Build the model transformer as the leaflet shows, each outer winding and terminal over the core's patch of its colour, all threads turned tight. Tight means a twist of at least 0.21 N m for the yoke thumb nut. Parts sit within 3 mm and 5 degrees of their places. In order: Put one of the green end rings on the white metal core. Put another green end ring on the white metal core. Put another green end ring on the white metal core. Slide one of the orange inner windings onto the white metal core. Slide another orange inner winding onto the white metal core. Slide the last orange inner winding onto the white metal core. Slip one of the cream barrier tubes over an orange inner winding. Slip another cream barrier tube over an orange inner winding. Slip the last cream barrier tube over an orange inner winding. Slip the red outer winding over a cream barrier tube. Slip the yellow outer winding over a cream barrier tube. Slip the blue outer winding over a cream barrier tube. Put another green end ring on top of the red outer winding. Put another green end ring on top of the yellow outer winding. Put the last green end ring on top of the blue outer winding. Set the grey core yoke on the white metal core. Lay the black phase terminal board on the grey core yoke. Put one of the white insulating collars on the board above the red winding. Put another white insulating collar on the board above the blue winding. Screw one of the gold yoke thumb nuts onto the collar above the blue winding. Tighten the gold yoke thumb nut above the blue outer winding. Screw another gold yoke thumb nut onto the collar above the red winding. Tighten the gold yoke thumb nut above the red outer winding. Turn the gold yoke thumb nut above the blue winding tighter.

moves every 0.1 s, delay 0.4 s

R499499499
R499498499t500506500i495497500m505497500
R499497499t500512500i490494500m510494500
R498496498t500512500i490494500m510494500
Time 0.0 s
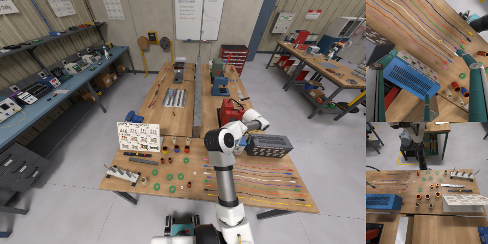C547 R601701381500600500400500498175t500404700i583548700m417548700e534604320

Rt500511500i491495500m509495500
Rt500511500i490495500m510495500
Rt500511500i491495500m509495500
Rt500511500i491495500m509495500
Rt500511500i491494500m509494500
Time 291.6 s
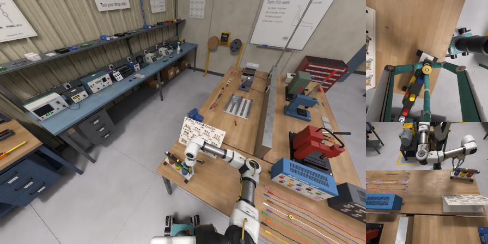C547 R512739346500600500437500422030t500479699i519511699m481510699e596679322

R499499498500422500500
R499499498500423500500
R499499499500423500500
R499499499500423500500
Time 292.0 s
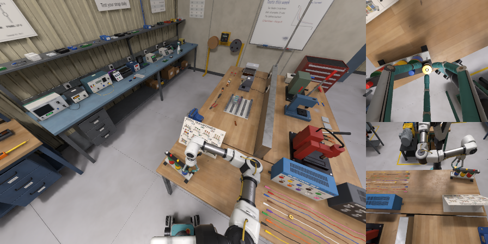C547 R512739346500600500516500401033t500477700i520511699m480511699e597675322

R499499499500422500500
R499499499500422500500
R499499499500422500500
R499499499500422500500
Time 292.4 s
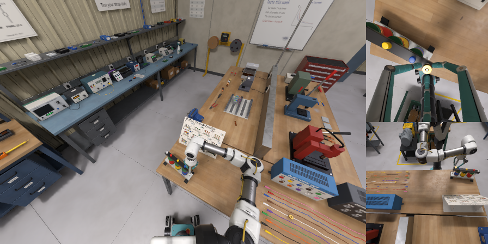C547 R512739346500600500584500446033t500477700i520511699m480512699e597674322

R499499499500423500500e504492499
R499498499500423500500
R498498499500423500500
R499499498500422500500
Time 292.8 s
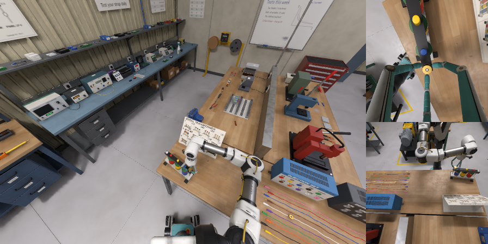C547 R512739346500600500597500526033t500477700i520511699m480512699e597672323

R499499499500422500500
R499499499500422500500
R499499499500424500500
R499499499500428500500
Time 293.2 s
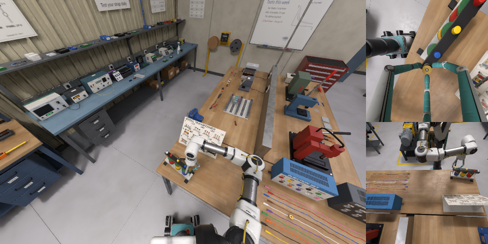C547 R512739346500600500536500593033t500477700i520511699m480512699e597669323

R499499499500438500500
R499499499500458500500
hold
hold
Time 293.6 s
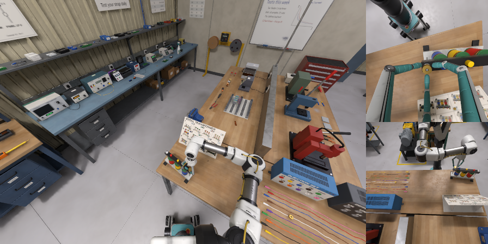C547 R512739346500600500455500589033t500477700i520511699m480512699e597668323

hold
hold
hold
Rt500504500i497498500m503498500
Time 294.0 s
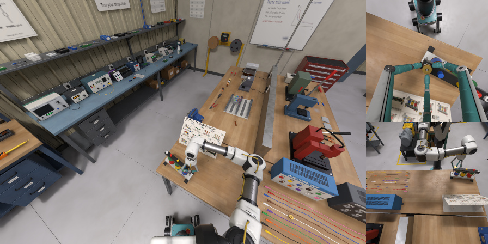C547 R512739346500600500421500562033t500477700i520511699m480512699e597668323

Rt500510500i492495500m508495500
Rt500512500i490494500m510494500
Rt500502499i498499499m502499499
Rt500505497i493496497m506496497
Rt500509495i488493494m512493494
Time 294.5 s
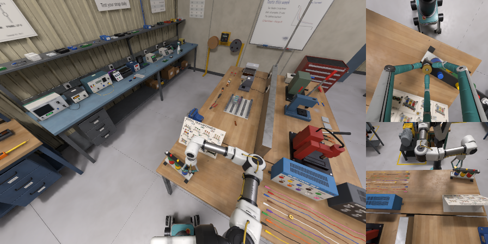C547 R512739346500600500420500560032t500478700i519511699m481511699e597668323

R498499499500505500500t500510496i487492495m513492495
R498498498500522500500
R499498498500541500500
R499498498500558500500i488493496e503500498
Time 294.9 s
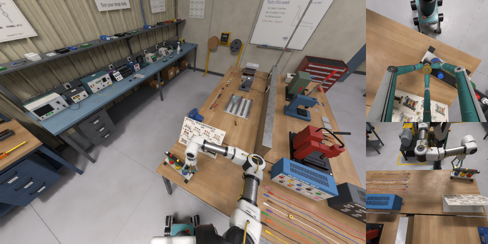C547 R512739346500600500420500560023t500482699i516509699m484510699e597668323

R499498498500568500500
R498498498500574499500
R498498499500576500500
R498498499500577500500
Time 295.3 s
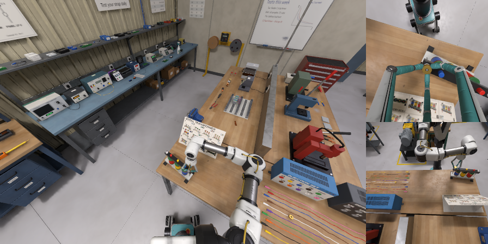C547 R512739346500600500432500573022t500483699i515508699m485509699e597668323

R499498499500578500500
R499498499500578500500m511491495
R499498499500578500500
R498498499500578500500
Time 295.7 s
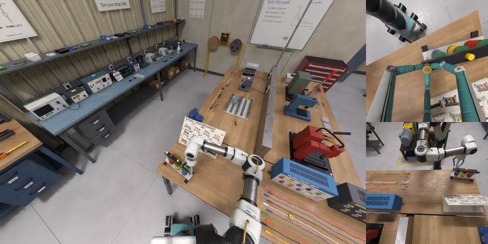C547 R512740346500600500501500600022t500483698i515509699m485510699e597669323

R498498499500578500500
R498498499500578500500e500504499
R499498499500578499500
R499498499500577499500
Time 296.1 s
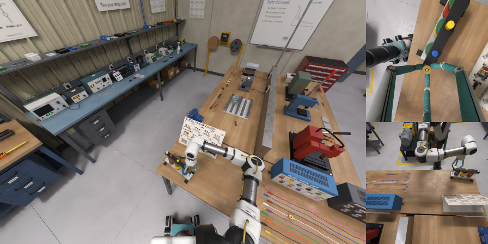C547 R512740346500600500575500566022t500483698i515508699m485509699e597671322

R499498499500577500500
R499498499501578500500t500509498i487493495m511491496
R499498499501578500500
R499498499500578500500
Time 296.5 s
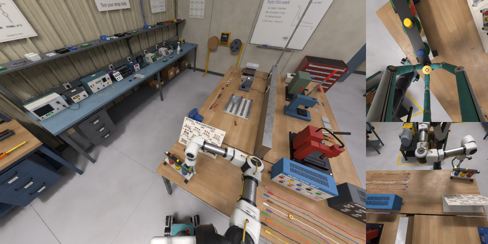C547 R512739346500600500599500489022t500483698i515509699m485509699e597673322

R498498499500578500500e502505498
R499498499500578500500
R499498499500578500500
R499498499500577500500
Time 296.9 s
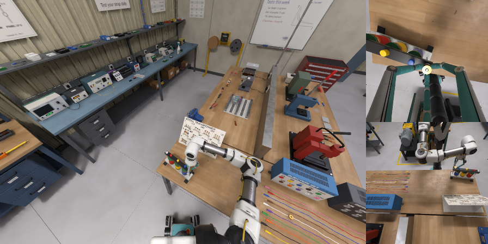C547 R512739346500600500549500413022t500483699i515509699m484509699e597675322

R499498499500577500500
R499498499500578500500
R499498498500576500500
R499498498500572500500
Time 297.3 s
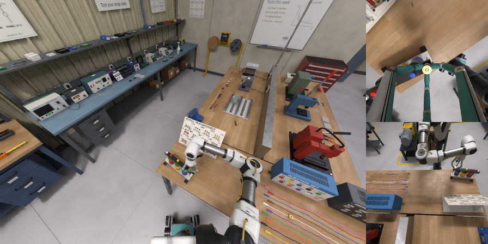C547 R512739346500600500478500402022t500483699i515509699m484509699e597677322

R499498499500562500500t500506498i492495497m508494497
R499498499500542500500t500501500i498499500m502499500
R499499499500517500500t500499500i501500500m499500500
R499499498500487500500t500499500i501501500m499500500
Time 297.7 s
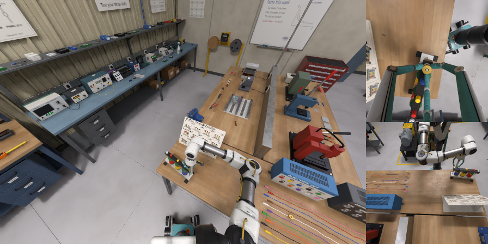C547 R512739346500600500409500459022t500483699i515509699m484509699e596680321

R499499498500462500500t500498500i501501500m498501500e503492500
R499499498500443499500t500498500i502501500m498501500
R499499499500432499500t500498500i502501500
R498499499500426500500t500498500i502501500
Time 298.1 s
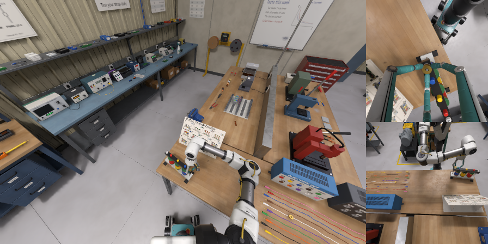C547 R512739346500600500400500500025t500481699i517509699m483510699e596682321

R498499499500424500500t500498500i502501500m499501500
R499499499500423500500
R499499499500423500500t500499500
R499499499500423500500m499500500
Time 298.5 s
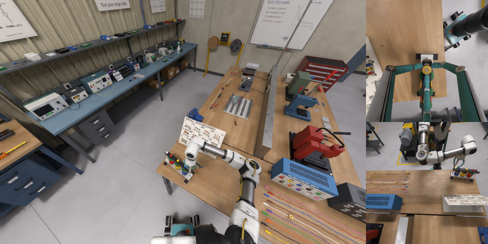C547 R512739346500600500412500453029t500479699i518510699m481511699e596679322

R499499499500422500500
R499499499500422500500
R499499499500422500500
R499499499500423500500
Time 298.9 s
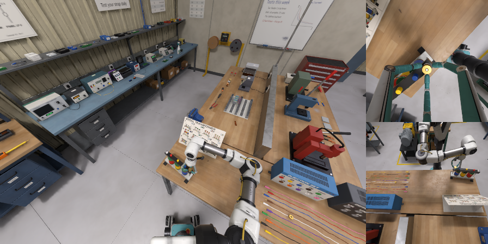C547 R512739346500600500474500403033t500477699i520511700m481512699e596677322

R499499499500423500500e505491499
R499499498500423500500
R499499499500422500500
R499498499500422500500
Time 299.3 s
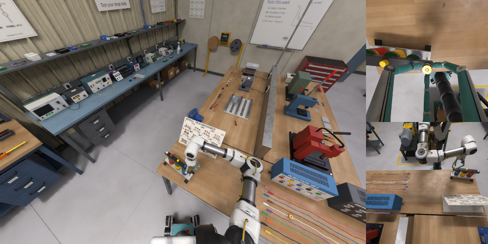C547 R512739346500600500555500416033t500477699i520511700m480511699e597675322

R499499499500422500500
R499499499500422500500
R499499499500422500500
R499499499500423500500
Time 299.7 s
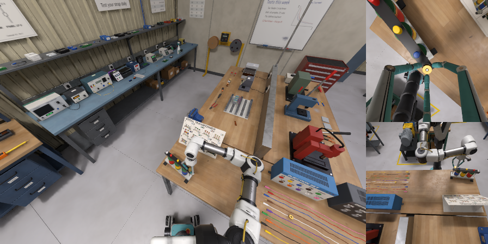C547 R512739346500600500599500484033t500477699i520511700m480511699e597672323

R499499498500423500500
R499499498500423500500
R499499498500422500500
R499499499500422500500
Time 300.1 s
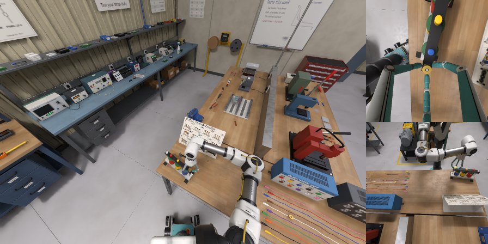C547 R512740346500600500577500563033t500477699i520511700m480511699e597671323

R499499499500424500500e503493499
R499499500500428500500
R499499499500438500500
R498499499500458500500
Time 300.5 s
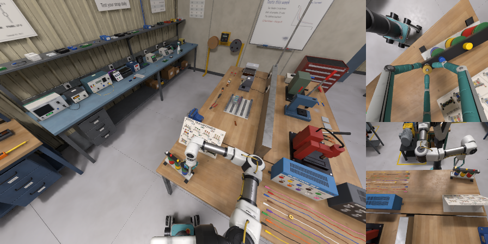C547 R512740346500600500505500600033t500477699i520511700m480511699e597669323

hold
hold
hold
hold
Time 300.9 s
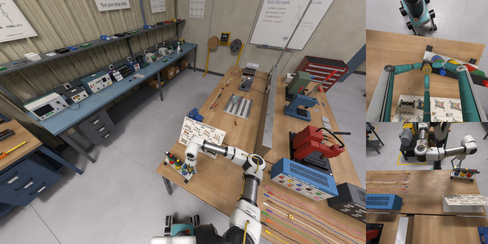C547 R512739346500600500433500574033t500477699i520511700m480511699e598667323

hold
Rt500504500i496498500m503498500
Rt500509500i492495500m508495500
Rt500512500i490494500m510494500
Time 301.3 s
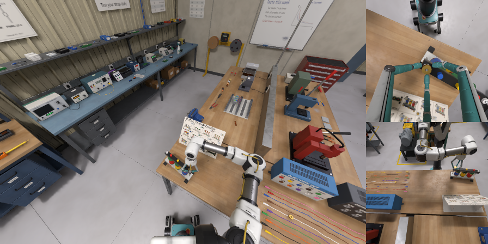C547 R512740346500600500420500560033t500477699i520511700m480511699e597667323

Rt500502499i497499499m503499499
R499499499t500505497i493496496m507496496
Rt500509496i488492494m513492494
R499498499500505500500
R499498499500522500500t500509497m512493496
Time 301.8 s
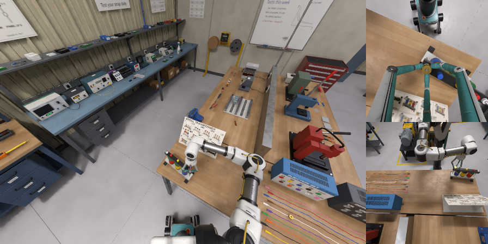C547 R512739346500600500420500560023t500482701i515509701m484509701e597667323

R499498498500541500500m511493496
R499498498500558500500i488494496m510492496
R499498498500568500500m510491496
R499498498500574500500
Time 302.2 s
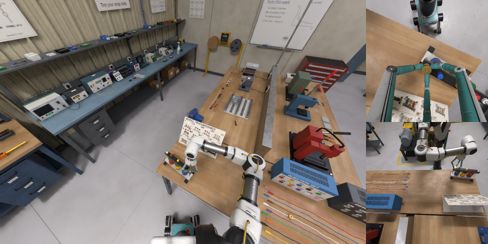C547 R512740346500600500422500562022t500482699i515508699m485509699e597667323

R499498498500576500500
R499498498500577500500
R499498499500578500500e500503499
R499498499500578500500
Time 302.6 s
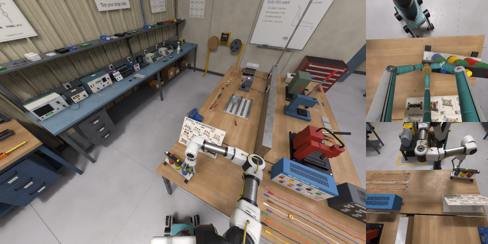C547 R512740346500600500471500596022t500483699i515508699m485510699e597669322

R499498498500578500500
R499498498500578500500
R499498498500578500500i487493495m510490495
R498498499500577500500
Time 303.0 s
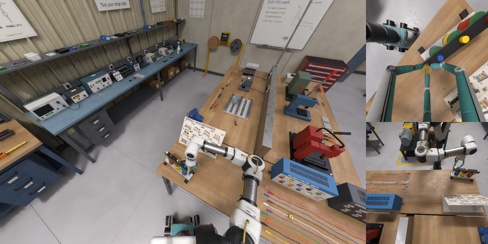C547 R512740346500600500541500591022t500483699i515508699m485510699e597670322

R498498499500577500500
R498498498500577500500e500503499
R498498498500578500500
R498497499500578500500
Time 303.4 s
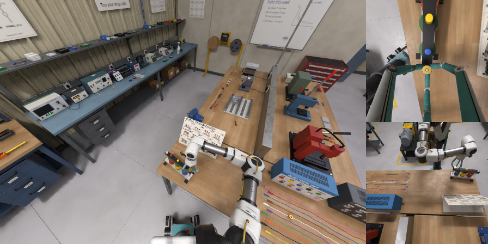C547 R512740346500600500595500530022t500483699i515508699m485509699e597672322

R498498499500578500500
R498497499500578500500m509490496
R498498499500578500500
R498498499500578500500
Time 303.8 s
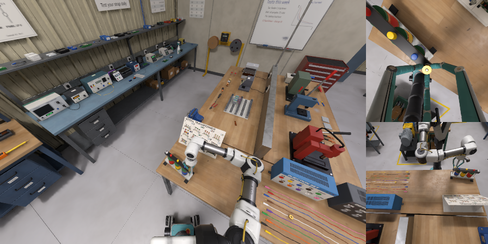C547 R512740346500600500586500450022t500483699i515508699m485509699e597673322

R498497499500578500500
R499497499500578499500
R499497499500577499500
R499498499500577500500
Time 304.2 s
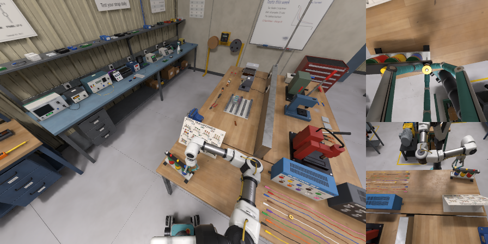C547 R512740346500600500510500400022t500483699i515508699m485509699e596676322

R499498499500576500500e501504498
R499497499500572500500
R499497499500562500500t500506498i492495497m506493497
R499498499500542500500t500501500i498499500m502498500
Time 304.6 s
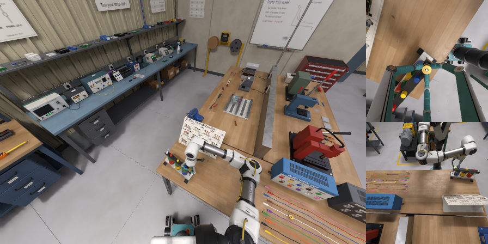C547 R512740346500600500441500420022t500482699i515508699m485509699e596678322

R499498499500518500500t500499500i501500500m499500500
R499499499500489500500t500499500i501501500m499501500
R499499499500466499500t500498500i502501500m498501500
R499499499501448499500t500498500i502501500m498501500
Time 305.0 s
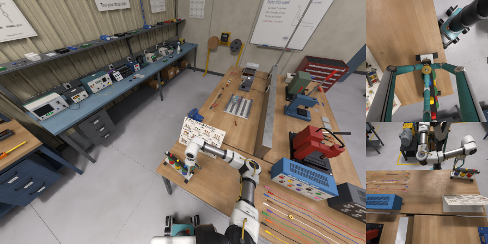C547 R512740346500600500401500484022t500482699i515508699m485509699e596680321

R499499499501438500500
R499499498500432500500
R499499498500430500500t500499500i502501500m499501500
R499499499500429500500t500498500m499501500
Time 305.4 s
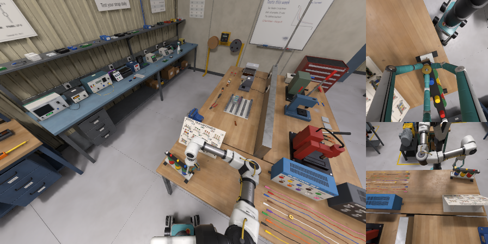C547 R512740346500600500402500481027t500480699i517510699m483510699e596680322

R499499499500429500500m499501500
R499499499500429500500i501501500
R499499499500430500500m499500500
R499499499500430500500
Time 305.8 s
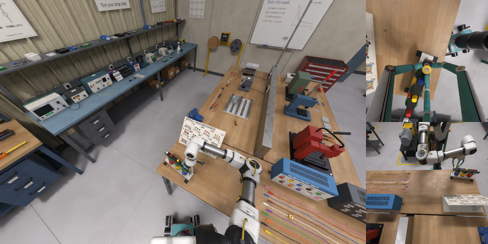C547 R512740346500600500439500421031t500478699i519511699m481511699e596678322

R499499499500429500500
R499499499500429500500
R499499499501429500500
R499499498501429500500e502490500
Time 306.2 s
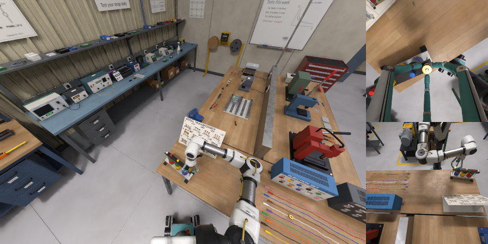C547 R512740346500600500501500400033t500477699i520512700m480512699e597676322

R499499498500429500500
R499499499500429500500
R499499499500429500500
R499499499500429500500
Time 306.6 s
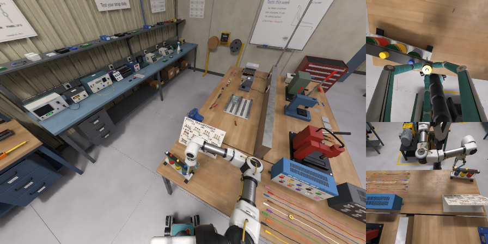C547 R512740346500600500570500428034t500477699i520512700m480512699e597674322

R499499499500431500500
R499499499500435500500
R499499499500444500500
R499499499500462500500
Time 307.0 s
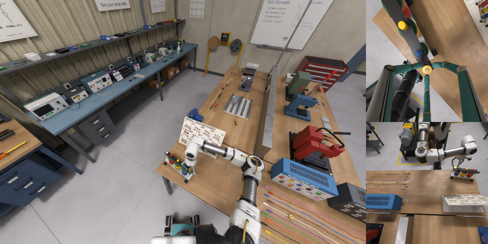C547 R512740346500600500600500497034t500477699i520512700m480512699e597672323

R499499498500479500500
hold
hold
hold
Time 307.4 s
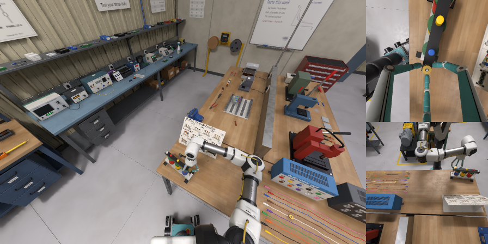C547 R512740346500600500574500568034t500477699i520512700m480512699e597670323

hold
Rt500503500i497498500m503498500
Rt500508500i492495500m508495500
Rt500511500i490494500m510494500
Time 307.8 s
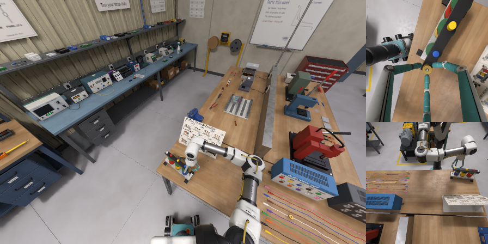C547 R512740346500600500565500576034t500477699i520512700m480512699e597670323

Rt500499500i498499499m502499499
R499499499t500502499i493496497m506497497
Rt500506497i488493495m511494495
R499499499500505500500t500509497i486492495m513493495
R498498499500522500500i487493495
